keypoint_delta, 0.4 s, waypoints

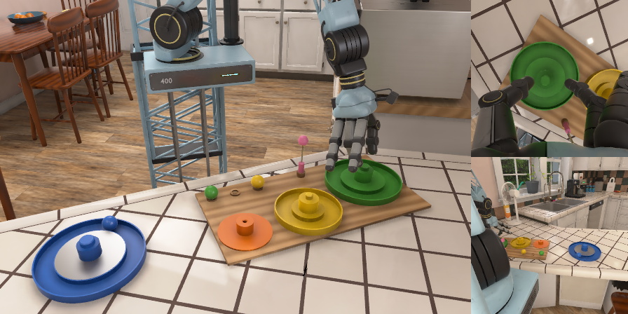R 322 526 885, 23 94 -24, -65 -4 -76, 59, tips 0 -42 176, 30 125 157, 0 40 178, -30 125 157. Camera 1455, -1 51 86, 100 2 0

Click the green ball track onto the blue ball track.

R500508501505500503499500496t500500500i500500500m500501500r500500500
